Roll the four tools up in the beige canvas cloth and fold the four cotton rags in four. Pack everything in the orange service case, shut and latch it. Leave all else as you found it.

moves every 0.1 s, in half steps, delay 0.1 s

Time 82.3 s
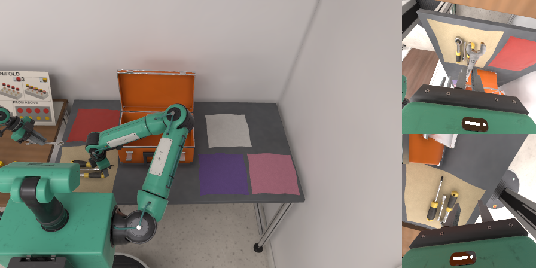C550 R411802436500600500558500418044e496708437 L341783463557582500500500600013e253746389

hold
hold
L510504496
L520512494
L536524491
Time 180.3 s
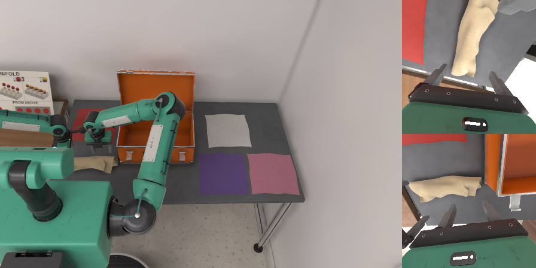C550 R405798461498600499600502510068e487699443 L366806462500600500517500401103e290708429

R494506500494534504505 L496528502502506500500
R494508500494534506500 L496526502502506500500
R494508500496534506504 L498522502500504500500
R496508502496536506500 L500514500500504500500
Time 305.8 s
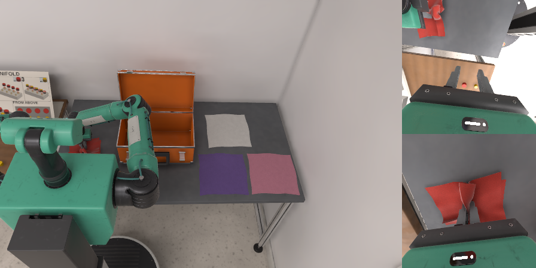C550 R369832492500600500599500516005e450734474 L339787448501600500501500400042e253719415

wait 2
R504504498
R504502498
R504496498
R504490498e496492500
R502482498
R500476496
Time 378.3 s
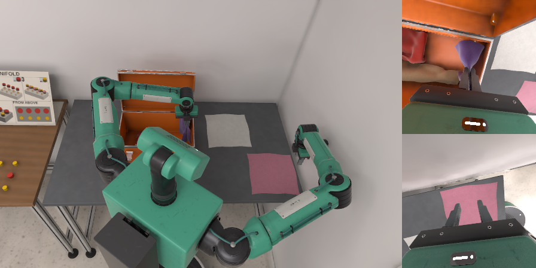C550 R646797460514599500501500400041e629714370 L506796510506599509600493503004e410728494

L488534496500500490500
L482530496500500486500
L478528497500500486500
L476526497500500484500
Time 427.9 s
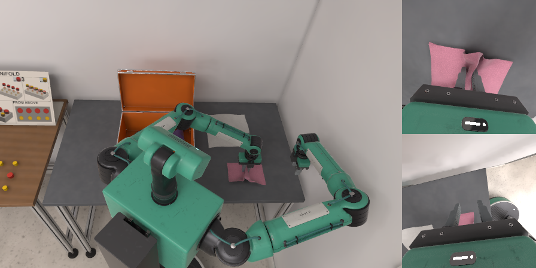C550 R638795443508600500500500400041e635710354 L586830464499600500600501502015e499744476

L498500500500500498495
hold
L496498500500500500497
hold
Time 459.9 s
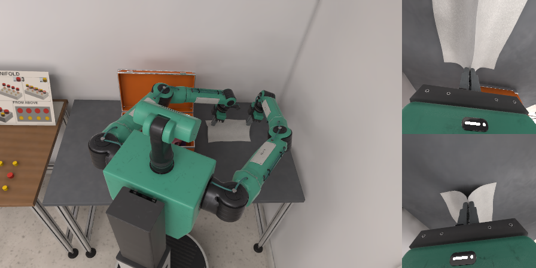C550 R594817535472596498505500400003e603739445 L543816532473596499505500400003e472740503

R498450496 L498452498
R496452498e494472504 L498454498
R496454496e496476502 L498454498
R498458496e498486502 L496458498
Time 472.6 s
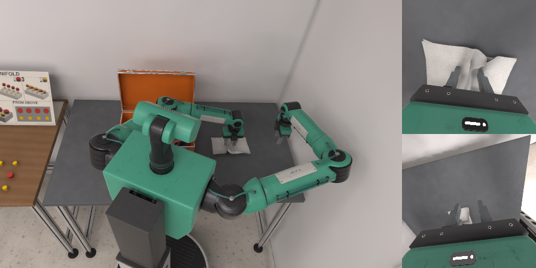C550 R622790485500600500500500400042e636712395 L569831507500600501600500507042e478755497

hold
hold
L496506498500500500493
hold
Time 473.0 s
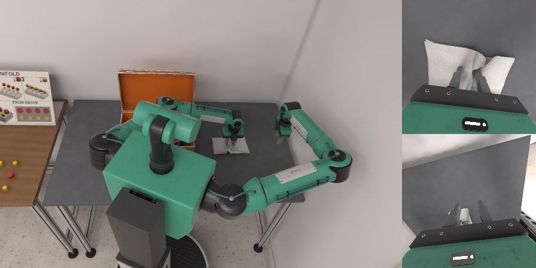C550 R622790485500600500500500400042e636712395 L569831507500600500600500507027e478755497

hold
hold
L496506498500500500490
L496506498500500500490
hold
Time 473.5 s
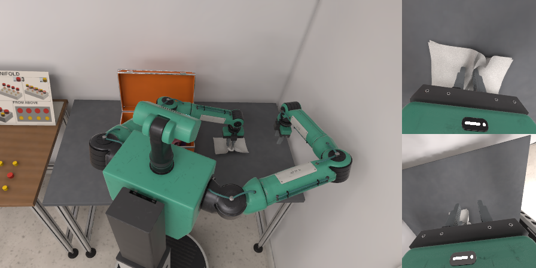C550 R622790485500600500500500400042e636712395 L569831507500600500600500507019e478755497

hold
hold
hold
L496506498500500500494
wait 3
L498506498498500498494
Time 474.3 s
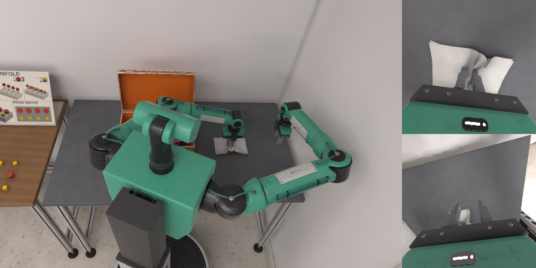C550 R622790485500600500500500400042e636712395 L569831507500600500600500507015e478755497

hold
L496506498500500500496
hold
L496506498500500500497
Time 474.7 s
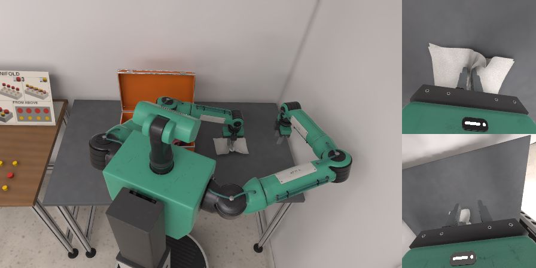C550 R622790485500600500500500400042e636712395 L569831507500600500600500507008e478755497

hold
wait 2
L496506498500500500510
L494506498
hold
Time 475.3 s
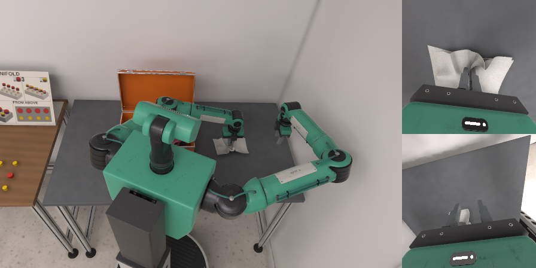C550 R622790485500600500500500400042e636712395 L569831507500600501600500507005e478755497

hold
hold
hold
L496504498498500500509
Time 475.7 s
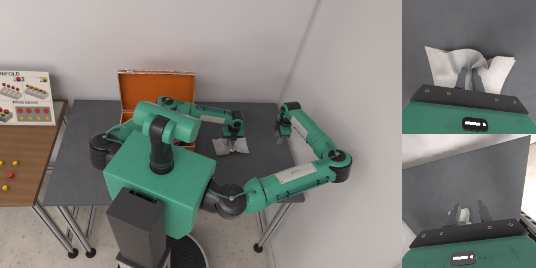C550 R622790485500600500500500400042e636712395 L569831507500600501600500507015e477755497

L494504498
hold
hold
L496504498500500500508
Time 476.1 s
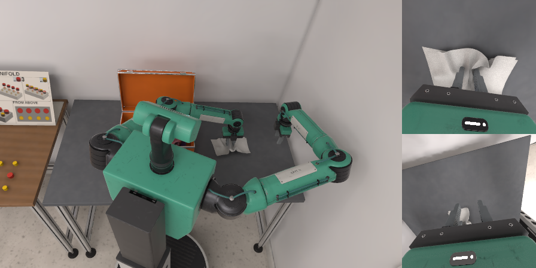C550 R622790485500600500500500400042e636712395 L569831507500600500600500507024e477756497

L494504498
hold
hold
L496504500500500500509
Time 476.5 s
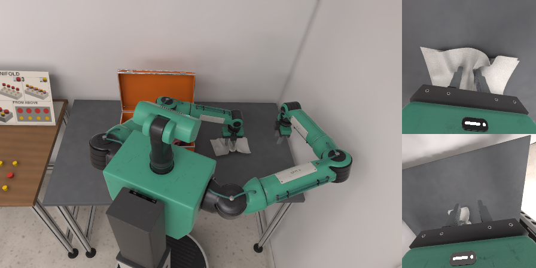C550 R622790485500600500500500400042e636712395 L568831507501600500600499507031e477756497

L494504498
hold
hold
L496504500500498500509
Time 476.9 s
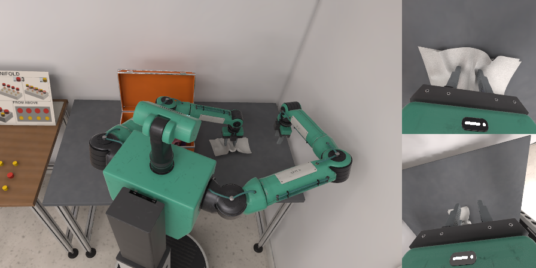C550 R622790485500600500500500400042e636712395 L568831507500600500600500507040e477756497

L494504498
hold
hold
L496504498498502500509
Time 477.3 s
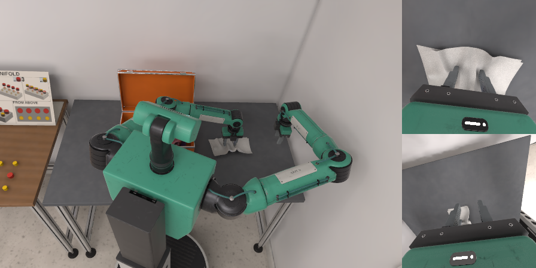C550 R622790485500600500500500400042e636712395 L568831507500600501600500508049e477756498

L494504498
L494504500500500500500
hold
L496504498500500500509
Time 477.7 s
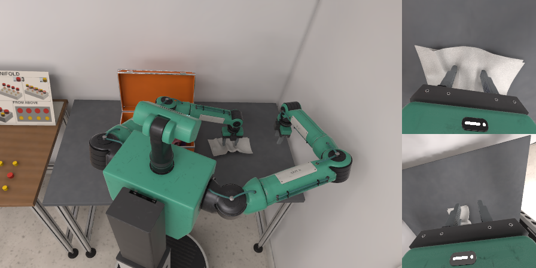C550 R622790485500600500500500400042e636712395 L568831507500600500600500507058e477756498

hold
L494504498
hold
L494504498500500500509
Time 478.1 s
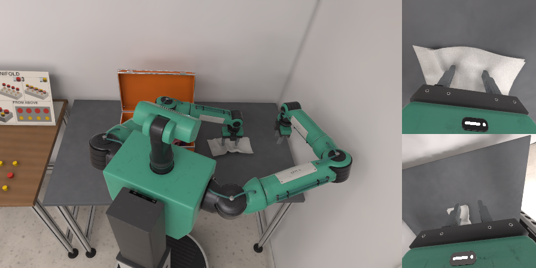C550 R622790485500600500500500400042e636712395 L568831507500600500600500507066e476756498

hold
hold
hold
L494504500498500500510
hold
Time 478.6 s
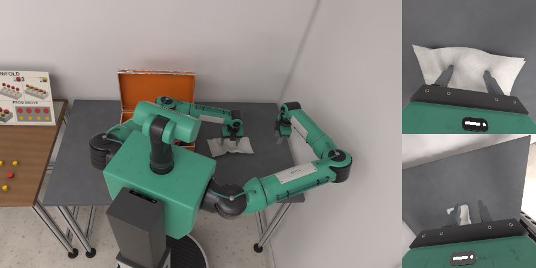C550 R622790485500600500500500400042e636712395 L568831507500600501600500507074e476756498

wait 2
L496502498
L496496498
L496488498500498500497
L496480500
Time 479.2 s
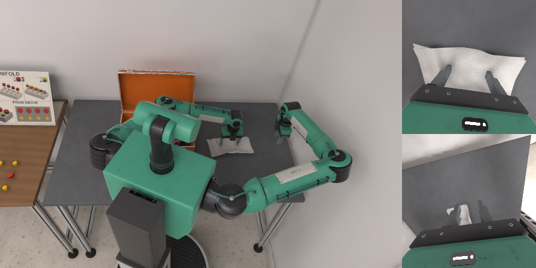C550 R622790485500600500500500400042e636712395 L567830507500600500600500507084e476756498

L496480500500500500496
L498486498
L500490498500500500488
L500490500
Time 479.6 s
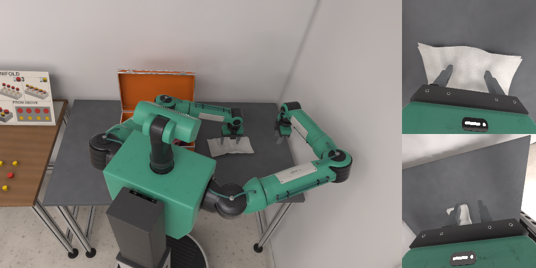C550 R622790485500600500500500400042e636712395 L567827507500600500600500508068e476754498

L500490500500500498489
L502488500
L500490500500500500495
L500492498
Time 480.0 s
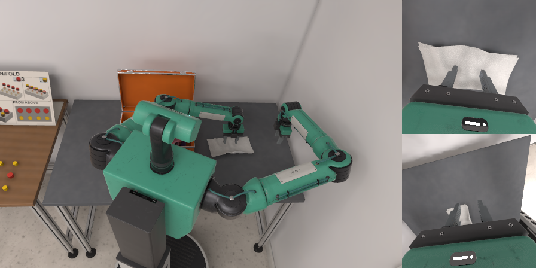C550 R622790485500600500500500400042e636712395 L568825507500600500600500508050e476753499

hold
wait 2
L498500498
L498504498502498500500
L498510498502494500500
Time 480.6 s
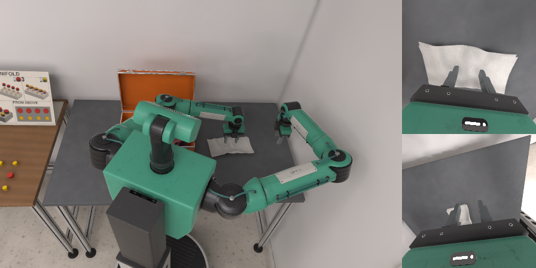C550 R622790485500600500500500400042e636712395 L569825507500600500600500508050e477753498

L498516498500494500497e510508492
L498518498500494500500e510506492
L498516496500494500500
L498514498
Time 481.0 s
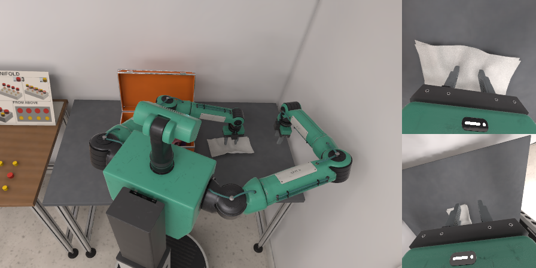C550 R622790485500600500500500400042e636712395 L569829507500600500599500512047e477754498

L498512498
L498508498
L496506498
hold
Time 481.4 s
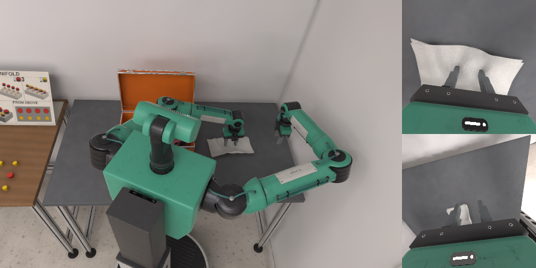C550 R622790485500600500500500400042e636712395 L569831507500600500599500513047e478755497

hold
L496506498500500500496
hold
hold
hold
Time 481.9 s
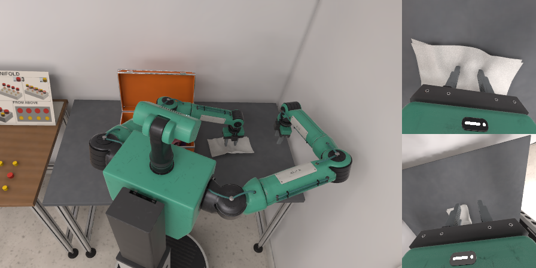C550 R622790485500600500500500400042e636713395 L569831507500600501599500513043e478755497

L496506498498500500492
hold
hold
hold
L496506498500500500494
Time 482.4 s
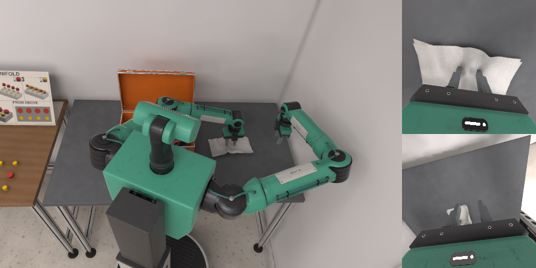C550 R622790485500600500500500400042e636713395 L569831507500600500599500513036e478756497

hold
hold
hold
L496506498500500500493
hold
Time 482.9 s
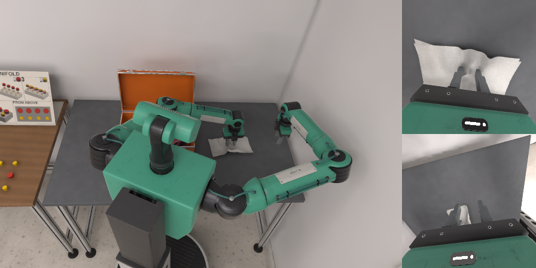C550 R622790485500600500500500400042e636713395 L569831507500600500599500513031e478756497

hold
hold
L496502500
L496498500
L496490498500500500504
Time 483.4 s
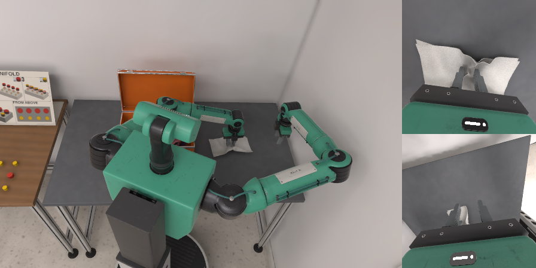C550 R622790485500600500500500400042e636713395 L569831507500600500599500513024e478756497

L496482498
L496478498500500500519
L496482498
L498488498500500500523
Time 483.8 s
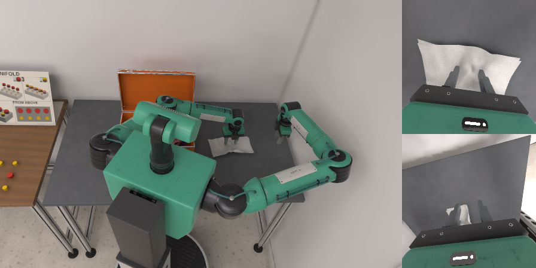C550 R622790485500600500500500400042e636712395 L569828507500600500599500513046e477754498

hold
hold
hold
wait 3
L498502500500500500505
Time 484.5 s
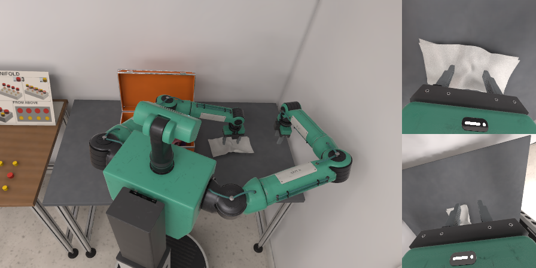C550 R622790485500600500500500400042e636712395 L569827507500600500599500513069e477754498

L498506500
L500510500
L500512500
L498514498
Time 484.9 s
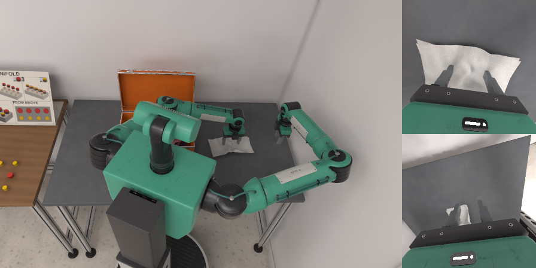C550 R622790485500600500500500400042e636712395 L569829507500600500599500513074e478755497

L498512498
L498510500500500500503
L496506500
L496508498
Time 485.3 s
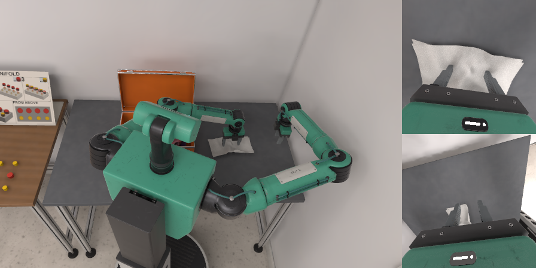C550 R622790485500600500500500400042e636712395 L570831507500600500599500513077e479756496

hold
hold
L496508500500500502495
hold
hold
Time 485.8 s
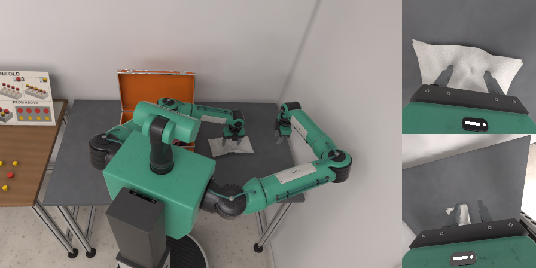C550 R622790485500600500500500400042e636713395 L570831507500600500599500513073e479756496

hold
L494508498498500502495
hold
hold
